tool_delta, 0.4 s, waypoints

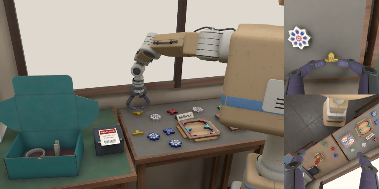R 661 220 1064, 0 100 0, -93 0 37, 126, tips 0 -74 146, 0 74 147. L -17 699 1285, 0 100 0, -97 0 -24, 24, tips 0 20 129, 0 -20 130. Base. Camera 732, 0 43 90, 100 -1 0

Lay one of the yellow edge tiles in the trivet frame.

R499500500500500500500 L500501532500500499499t500501500i500500500 B500500500
